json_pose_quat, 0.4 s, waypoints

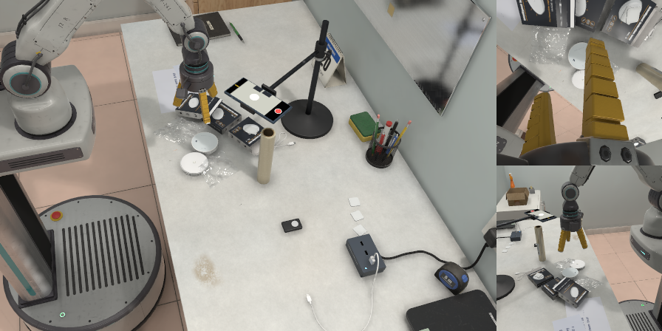R 458 -16 161, 1 0 -100, 92 -40 1, 93. Camera 273 -980 1123, 21 59 -78, 96 -28 4
{"arm": {"position": [0.458, -0.016, 0.161], "rotation": [0.004, 0.837, 0.547, 0.006], "gripper": 0.093}}

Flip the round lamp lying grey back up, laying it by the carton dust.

{"arm": {"position": [0.470, -0.021, 0.089], "rotation": [0.012, 0.649, 0.760, 0.007]}}
